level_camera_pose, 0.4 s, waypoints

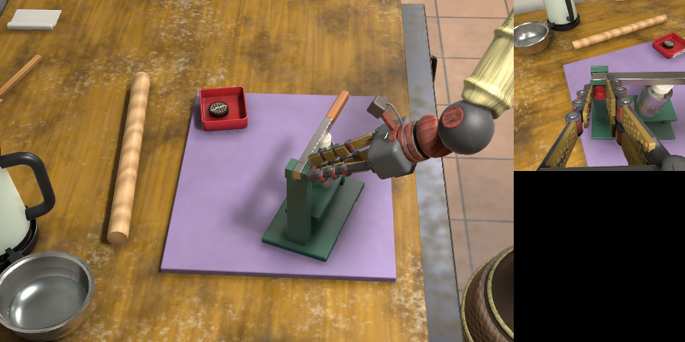R 80 1005 1062, -75 58 31, 38 0 93, 18. Camera 1224, -2 69 73, 100 3 0
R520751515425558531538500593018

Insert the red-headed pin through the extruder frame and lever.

R520751516425558531538500593037
